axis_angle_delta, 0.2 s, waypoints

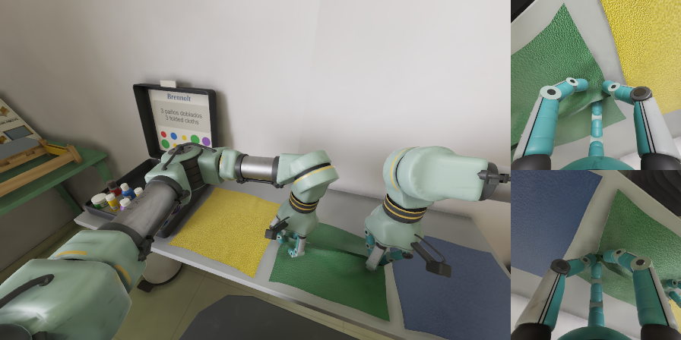R 424 -148 57, 0 -9 -100, -1 100 -9, 11, tips 0 -8 146, 18 11 146, -8 6 146. L 425 49 17, 1 9 -100, -1 100 9, 30, tips 0 19 147, 20 -11 147, -24 -12 147. Base. Head 20 36. Camera 108 29 476, 76 28 -59, 34 -94 0

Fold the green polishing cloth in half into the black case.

right position: 0.0 0.0 0.0; rotation: -0.38 -0.22 -0.90 0.5; gripper: 0.9; thumb: 0.0 0.1 0.0; index: -0.1 -0.1 0.0; middle: 0.1 -0.1 -0.1
left position: -0.1 -0.2 -0.3; rotation: 0.15 0.49 -0.86 1.0; gripper: 1.5; thumb: 0.0 -0.8 0.0; index: -0.7 0.3 -0.1; middle: 0.8 0.2 0.0
base: 0.0 0.0 0.0
